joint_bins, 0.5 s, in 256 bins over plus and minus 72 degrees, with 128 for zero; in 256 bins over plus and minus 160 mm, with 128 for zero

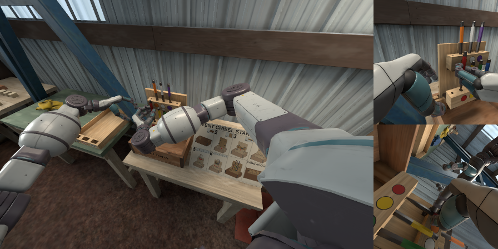R joints 84 38 -103 113 -21 -97 14, 729 -177 285, 59 -81 1, 81 59 -1, 8, tips 22 44 153, 30 72 154, 6 72 154. L joints 73 19 -56 59 114 -60 -34, 810 -77 259, -30 -56 -77, -53 77 -36, 69, tips 21 -13 153, 30 -102 154, 6 -103 154. Torso joints 551. Base. Head -32 44. Camera 122 -44 734, 61 -38 -69, -53 -85 0

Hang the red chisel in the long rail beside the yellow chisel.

125 127 126 124 125 129 132 0 128 128 128 128 128 128 128 128 128 128 128 128 128 128 128 128 148 128 128 128 128 128 128 128 128 128 128 128 128 128 128 128
